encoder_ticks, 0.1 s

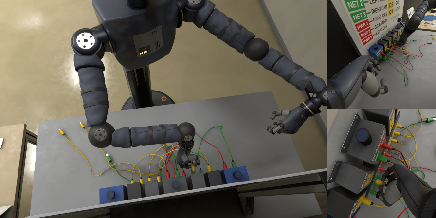R joints 71 21 -90 89 48 -81 -162, 610 -46 154, 64 41 -64, -20 -72 -66, 4, tips 18 33 106, 18 59 108, 7 45 62, -10 43 56, -22 42 50. L joints 73 30 -35 34 89 -103 -47, 620 291 297, -41 -25 -88, -52 86 0, 16, tips 17 -25 106, 17 -69 107, 7 -44 74, -10 -40 66, -22 -40 59. Torso joints 853. Base. Camera 666 -243 1108, -35 21 -91, 49 87 1
2852,2285,1022,3059,2592,1128,203,4,18,33,106,18,59,108,7,45,62,-10,43,56,-22,42,50,2874,2390,1646,2438,3065,873,1513,16,17,-25,106,17,-69,107,7,-44,74,-10,-40,66,-22,-40,59,853,0,0,2048

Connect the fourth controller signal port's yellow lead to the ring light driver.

2852,2285,1028,3053,2599,1130,204,0,18,37,104,19,53,104,7,45,62,-10,43,56,-22,42,51,2874,2390,1646,2438,3065,873,1513,16,17,-25,106,17,-68,107,7,-44,74,-10,-40,66,-21,-40,58,853,0,0,2048
